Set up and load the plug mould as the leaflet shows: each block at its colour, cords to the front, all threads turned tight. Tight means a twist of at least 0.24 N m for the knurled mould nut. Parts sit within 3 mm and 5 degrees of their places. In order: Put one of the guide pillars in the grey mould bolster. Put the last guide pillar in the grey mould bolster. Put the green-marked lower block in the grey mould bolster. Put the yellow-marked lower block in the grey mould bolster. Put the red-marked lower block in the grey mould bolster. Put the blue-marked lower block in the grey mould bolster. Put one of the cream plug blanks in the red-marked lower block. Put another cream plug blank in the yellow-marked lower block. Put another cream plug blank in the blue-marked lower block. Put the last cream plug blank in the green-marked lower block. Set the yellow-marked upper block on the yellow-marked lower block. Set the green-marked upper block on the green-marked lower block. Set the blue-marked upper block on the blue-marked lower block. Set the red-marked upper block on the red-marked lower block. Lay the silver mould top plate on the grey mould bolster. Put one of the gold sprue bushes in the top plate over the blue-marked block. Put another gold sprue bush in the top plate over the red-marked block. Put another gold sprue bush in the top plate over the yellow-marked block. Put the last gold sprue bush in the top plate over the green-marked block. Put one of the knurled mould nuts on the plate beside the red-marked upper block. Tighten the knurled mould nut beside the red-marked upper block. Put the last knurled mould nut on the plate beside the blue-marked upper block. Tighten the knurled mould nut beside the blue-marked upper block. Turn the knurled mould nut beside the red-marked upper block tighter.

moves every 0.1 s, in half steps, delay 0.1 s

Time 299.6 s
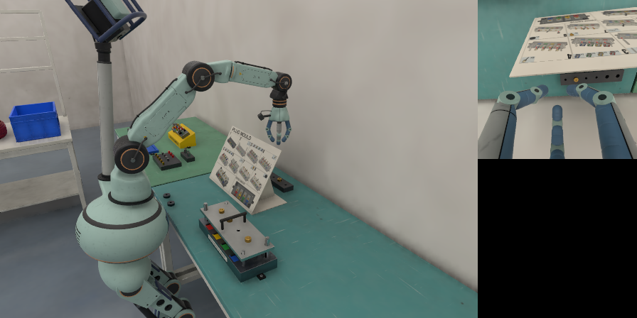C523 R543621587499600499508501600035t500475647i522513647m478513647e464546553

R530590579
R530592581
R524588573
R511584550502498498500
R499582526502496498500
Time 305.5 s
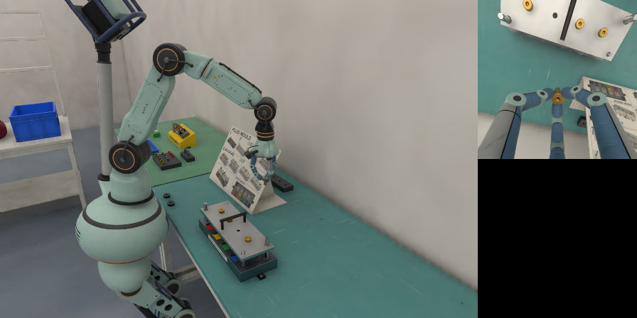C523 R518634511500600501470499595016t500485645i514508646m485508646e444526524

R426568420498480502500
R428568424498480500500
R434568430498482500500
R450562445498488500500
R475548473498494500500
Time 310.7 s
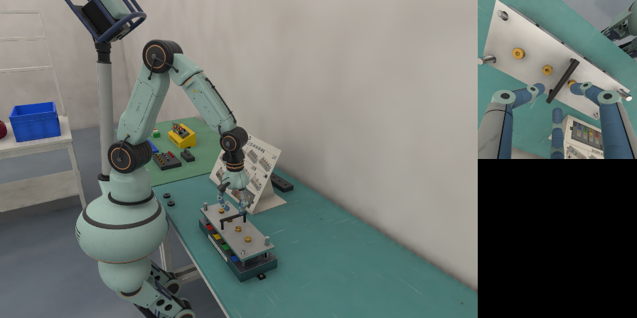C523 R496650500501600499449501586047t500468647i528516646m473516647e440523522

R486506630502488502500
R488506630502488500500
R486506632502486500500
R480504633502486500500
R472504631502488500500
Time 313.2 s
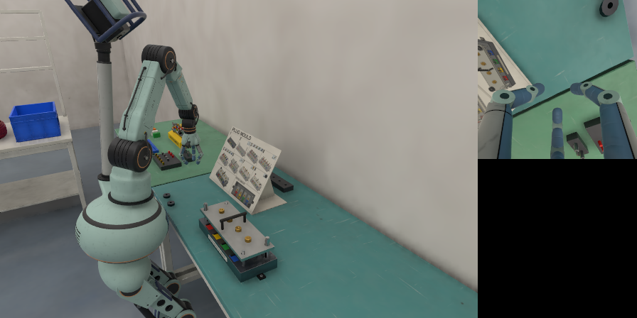C523 R440659626500600499415501552047t500468646i528516646m473516647e425531571

B481491500
B468485500
B457481500
B450478500
B447476500
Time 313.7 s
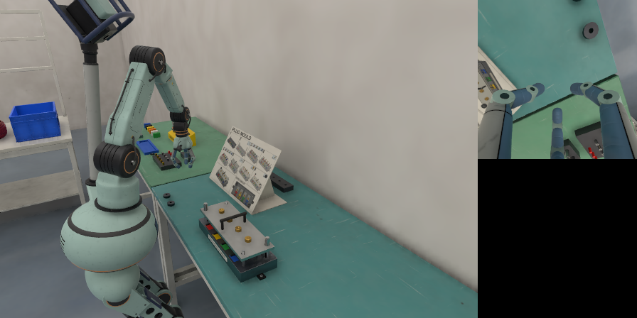C523 R430659612500600499415501552047t500468646i528516646m473516647e417531560

B447476500
B451478500
B460482500
B470486500
B483492500
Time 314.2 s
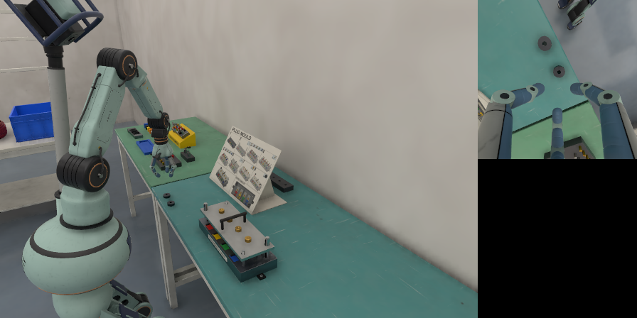C523 R412659589501600500415501552047t500468646i528516646m473516647e399531536

hold
hold
B500500500
R500506500
R500522498
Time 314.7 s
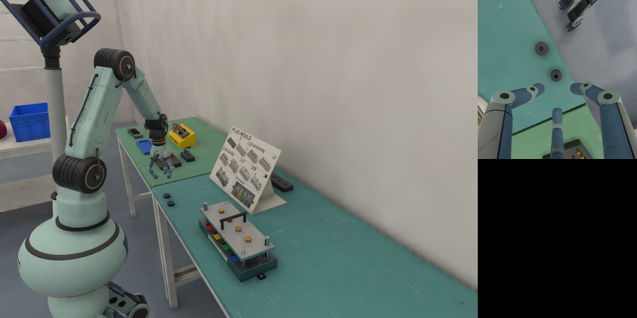C523 R411660588500600499415501552047t500468646i528516646m473516647e396531533

R504542502
R510560506
R508568506
R504554504502502500500
R502534502
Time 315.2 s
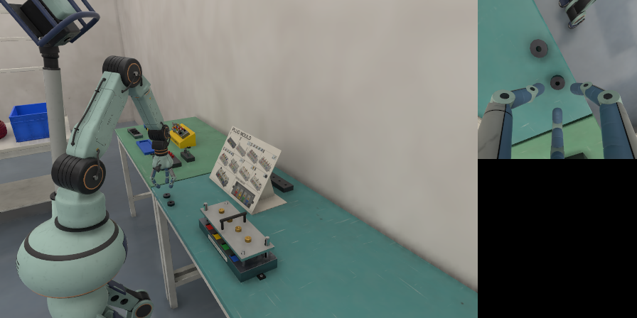C523 R412673588500600499415501552047t500468646i528516646m473516647e399537541

R502516500
hold
hold
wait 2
R498508498
R498518498500500502500
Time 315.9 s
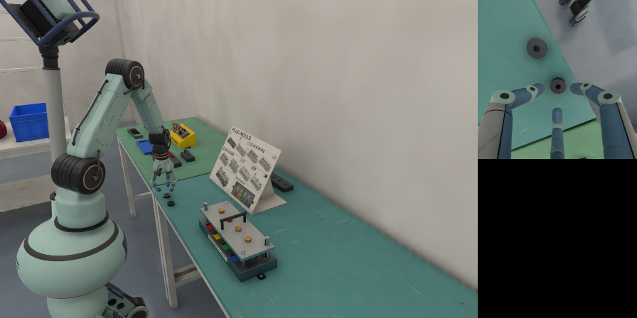C523 R412676588500600500415500553047t500468646i528516646m473516647e401540543

R498532498
R498540498
R498534498
R500522498
R500510500
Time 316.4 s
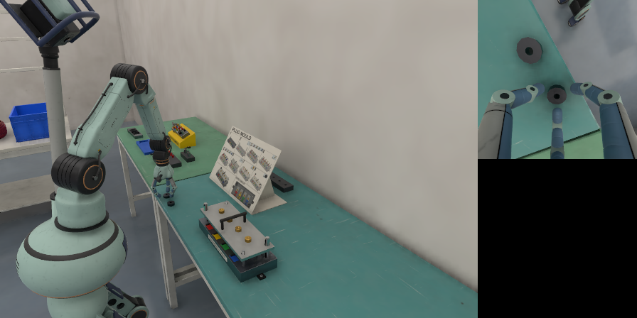C523 R412685588499600500415500553047t500468646i528516646m473516647e402545548

hold
R500500500
Rt500505500i495497500m505497500
Rt500512500i490494500m511494500
Ri490494500
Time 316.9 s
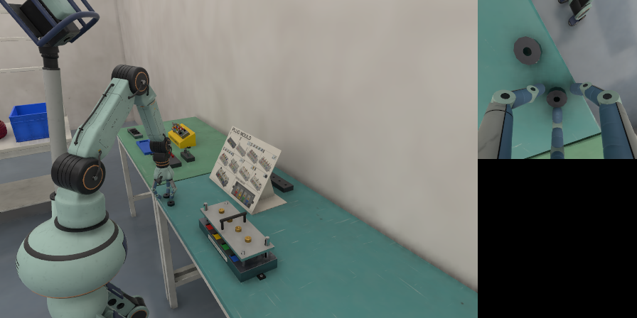C523 R412686588499600500415500553043t500471646i526515646m475515647e403546548

Rt500502499i497498499m503498499
Rt500504498i494497497m507496496
Rt500507496i490494495m511493494
Rt500509497
Rt500509497
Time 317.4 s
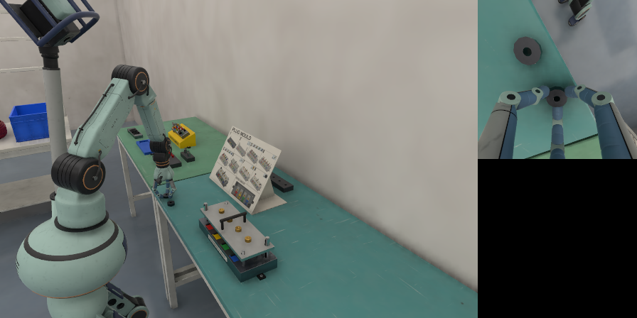C523 R412686588499600500415500553028t500477646i519511645m482511646e403546548

Rm509494496
Rt500508497
hold
R500498500
R500484500
R504468498500498500500
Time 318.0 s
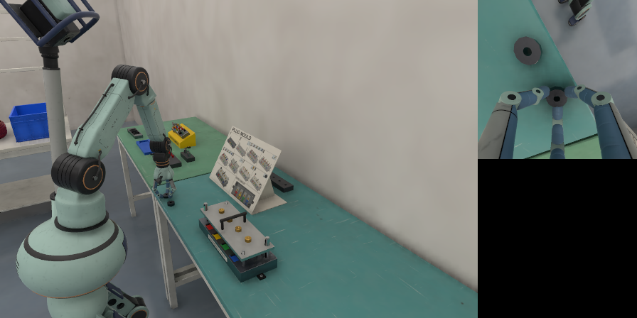C523 R412685588499600500415500553027t500478646i518511645m482511646e403546548

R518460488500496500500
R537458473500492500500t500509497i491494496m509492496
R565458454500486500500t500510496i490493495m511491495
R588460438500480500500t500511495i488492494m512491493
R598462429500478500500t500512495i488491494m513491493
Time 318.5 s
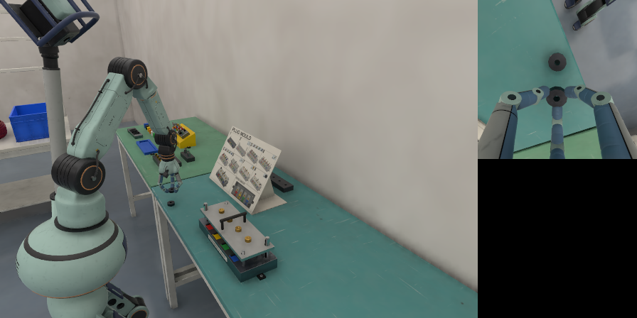C523 R423674580499600500411499545027t500478646i518511645m482510646e404538539

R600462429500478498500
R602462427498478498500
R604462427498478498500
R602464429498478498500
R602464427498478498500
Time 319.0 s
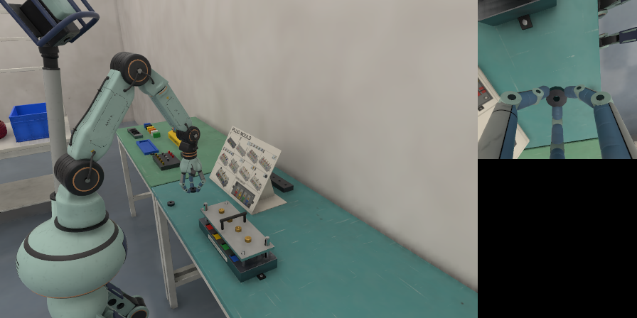C523 R453663558499600501403499524027t500478646i518510645m482510646e414532520

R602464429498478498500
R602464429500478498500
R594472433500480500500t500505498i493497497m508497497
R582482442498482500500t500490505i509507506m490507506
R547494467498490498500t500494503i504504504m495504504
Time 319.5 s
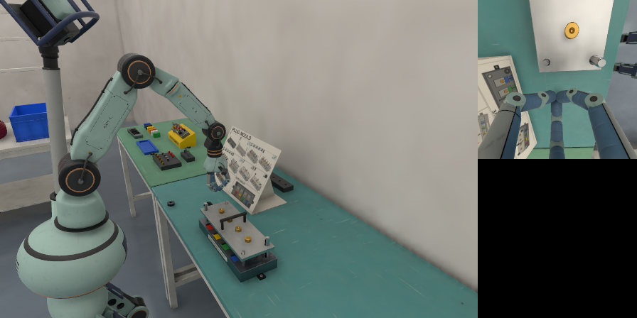C523 R478655541499600501400499506001t500489641i507502640m494502640e420533512

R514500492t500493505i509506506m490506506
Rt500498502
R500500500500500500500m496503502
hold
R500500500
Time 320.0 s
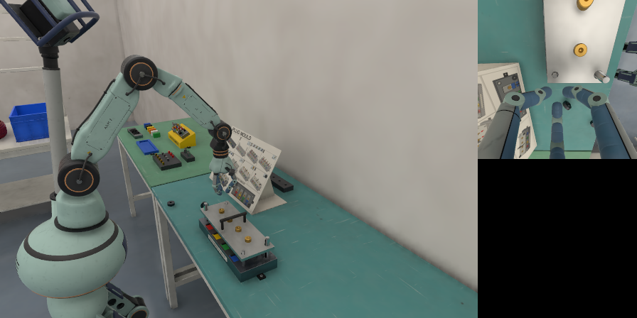C523 R481655538499600501400499503021t500481647i516509647m484509646e422534511

hold
hold
R496488504500504500500t500490500i509506500m491505500
R490478510500514500500t500487500i511507500m489506500
R475486529500534500500m490506500
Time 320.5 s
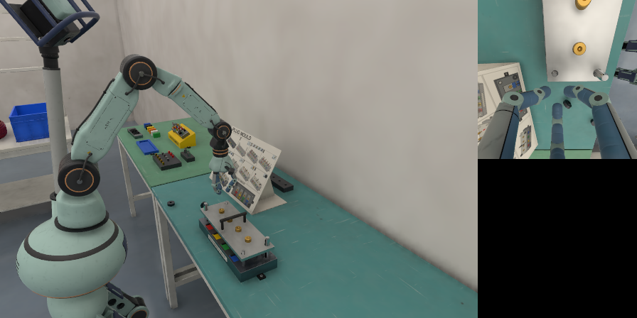C523 R481653539500600501400500506030t500476647i520511647m480511646e422534511

R461502547500556500500
R450522561500572500500
R444534570500582500500
R440540572500586502500
R440540572500586500500
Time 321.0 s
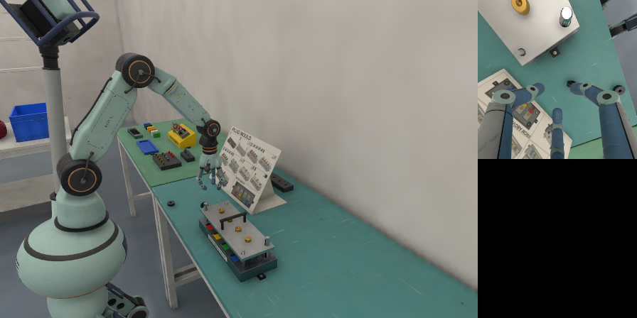C523 R468657554500600500422500563048t500468647i527516647m472516646e418533516

R448542563500576500500
R455544553502566500500
R471540535502542500500
R486532516502520502500
R496520504
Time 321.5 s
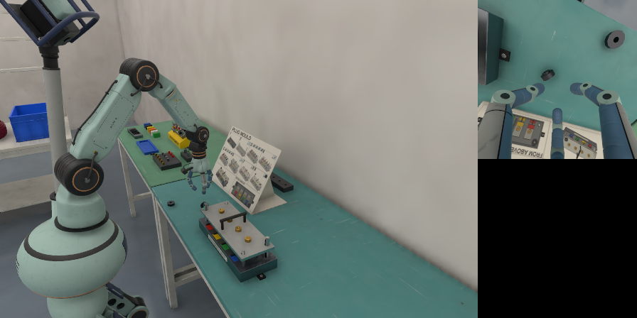C523 R457668568500600500468501595048t500468647i527516647m472516646e418538527

R500506500500502500500
hold
hold
hold
R500508500
R500516500
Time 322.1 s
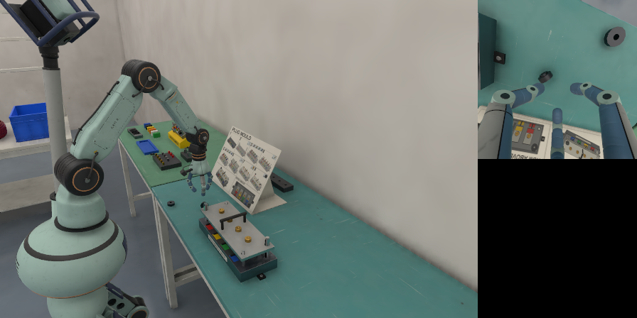C523 R456670568500600500470500595048t500468647i527516647m472516646e418540528

R500526500
R502534500502500500500
R502530500
R500520500
R498510500
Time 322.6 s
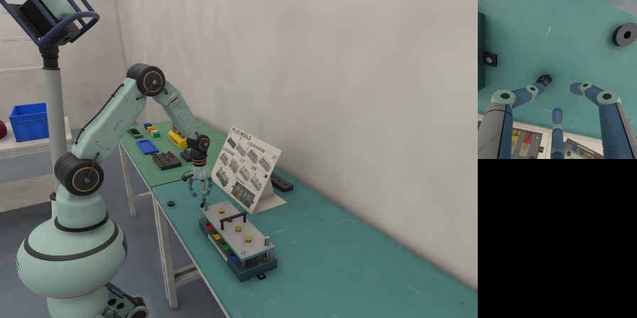C523 R457677568500600500470500595048t500468647i527516647m472516646e421543531

hold
hold
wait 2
R500502500
hold
R500502500
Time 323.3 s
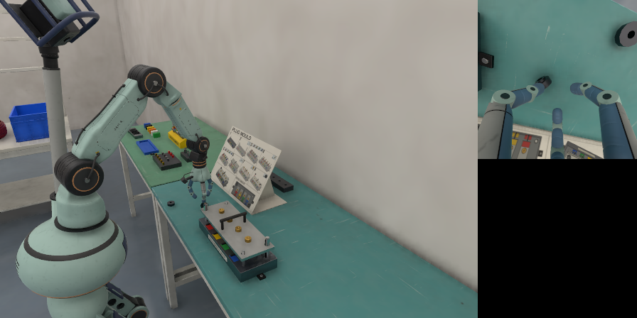C523 R456678568500600501470499595048t500468647i527516647m472516646e422544531

R500502500
hold
R500502498
R500502494
R498504490
R498502490
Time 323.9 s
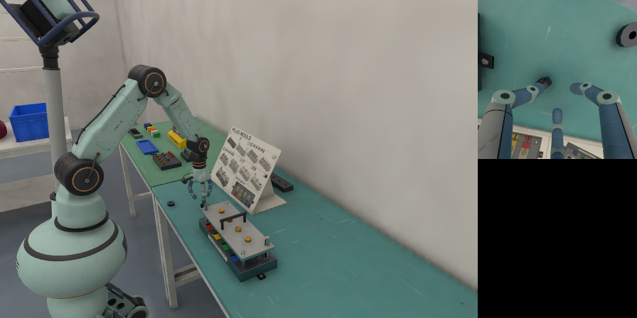C523 R456679568500600500470500595047t500469647i527516647m472516646e422544531

R498502490
R498502490t500499500
R498502490
R498502490
R498500490
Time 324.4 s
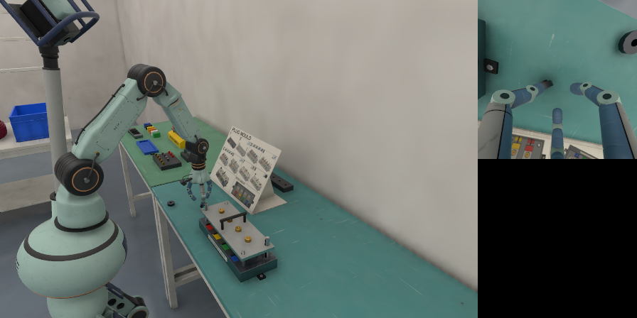C523 R456679565500600501470500595048t500468647i527516647m472516646e422543530

R498500492
R500502490
R500504490
R498502492
hold
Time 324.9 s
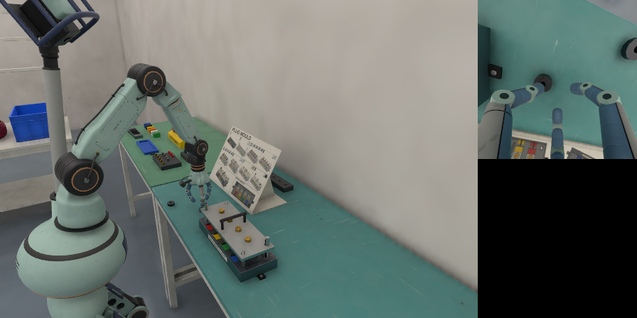C523 R455680562500600501470499595048t500468647i527516647m472516646e422543529

hold
hold
R500490500
R500480500
R500468500
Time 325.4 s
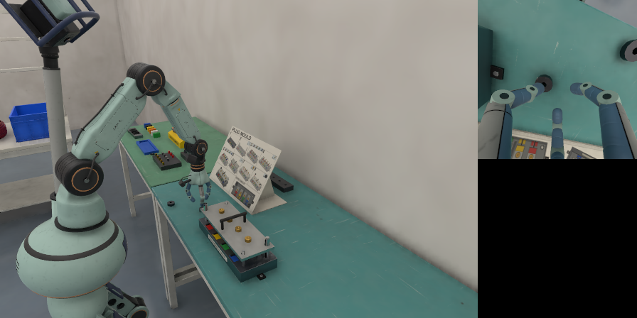C523 R455678562500600501470499595048t500468647i527516647m472516646e422542529

R500460500
R500464500
R500476500
R500488500
hold
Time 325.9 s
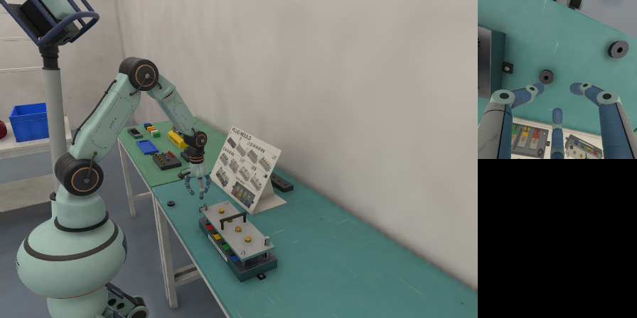C523 R455670562500600501470499595048t500468647i527516647m472516646e418537525

hold
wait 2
R504500496500494500500
R506500488500490500500
R509514478500482500500
R513530470498474500500
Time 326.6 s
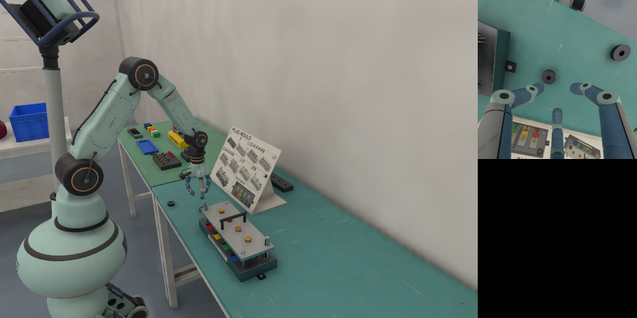C523 R456670560500600501465499594048t500468647i527516647m472516646e418537524

R511532476498478500500
R506526486500488500500
R502514494
hold
hold
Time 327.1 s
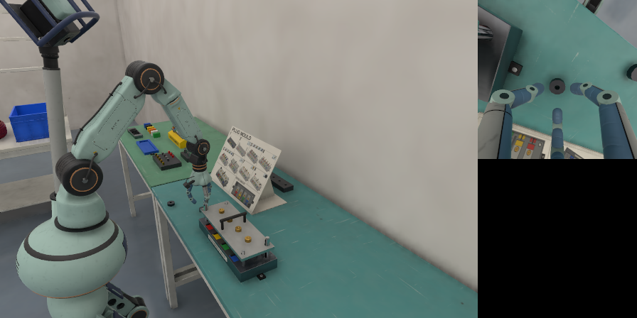C523 R458676555500600500453500588048t500468647i527516647m472516646e422540525

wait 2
R500508500
R500518500
R500532500
R500542500500500498500
R500536500
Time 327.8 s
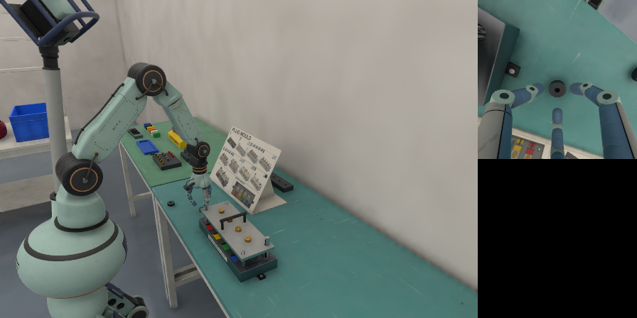C523 R458680555500600500453500588048t500468647i527516647m472516646e424543526

R500524500
R500512500500500500500
hold
hold
Rt500506500i494496500m505497500
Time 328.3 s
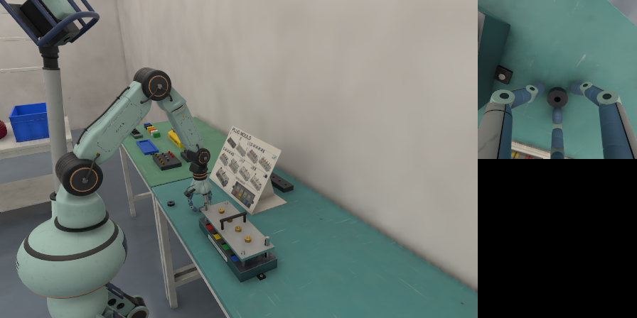C523 R458686555500600500453500588048t500468647i527516647m472516646e427546528

Rt500512500i489493500m510494500
Rt500512500m510494500
Rt500502499i496498498m503498499
Rt500505498i492495496m508495497
Rt500510495i486492492m514492493
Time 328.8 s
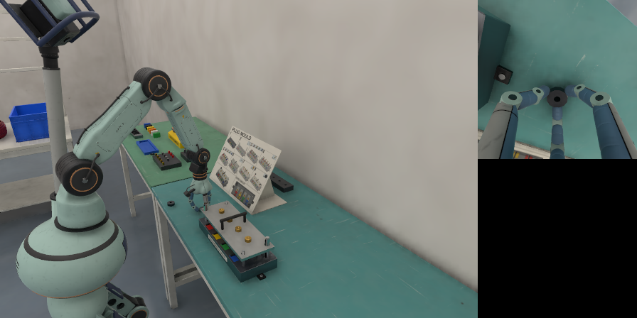C523 R458686555500600500453500588031t500477646i520511647m479512647e427546528

Rt500513494i484491492m516491492
Rt500512495i486492493m514492493
hold
hold
R500482500i487491493
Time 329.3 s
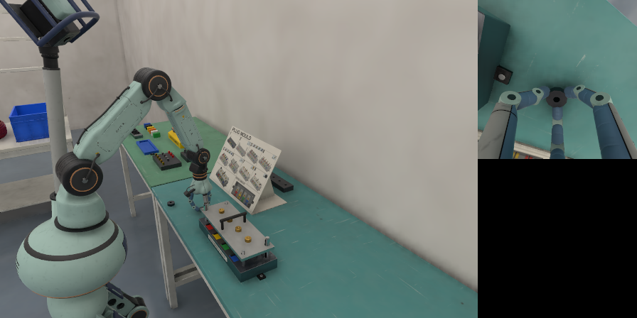C523 R458686555500600500453500588027t500478646i518510646m481511646e427546528

R502464498500498500500
R512452492500486500500
R526446483500470500500
R545436469500448500500
R561428456498426500500
